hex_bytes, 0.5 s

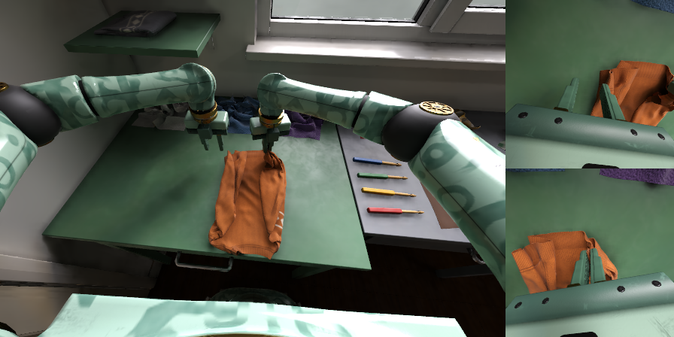R 49 453 401, -1 100 1, 98 0 21, 5. L -124 426 387, 1 100 1, 100 -1 -6, 37. Base. Head 3 55. Camera 1262, 0 82 57, 100 0 0

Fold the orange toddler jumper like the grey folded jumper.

7AC78C8C77FF7F9728FFF800800800800800800A9A800800800800800
